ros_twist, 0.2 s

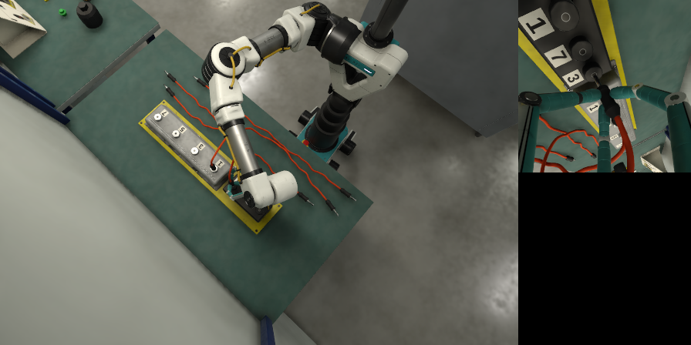R 601 -119 129, 14 -55 -82, 51 -68 54, 13, tips 0 -12 197, 13 7 198, -11 6 197. Camera 717 91 1141, -19 -15 -97, -61 79 0

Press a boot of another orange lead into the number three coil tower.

twist: {linear: {x: 0.000, y: 0.001, z: -0.032}, angular: {x: 0.00, y: 0.00, z: 0.00}}
gripper: {position: 0.010}
thumb: {thumb_x: 0.000, thumb_y: -0.006, thumb_z: 0.001}
index: {index_x: 0.000, index_y: 0.000, index_z: 0.000}
middle: {middle_x: 0.000, middle_y: 0.000, middle_z: 0.000}
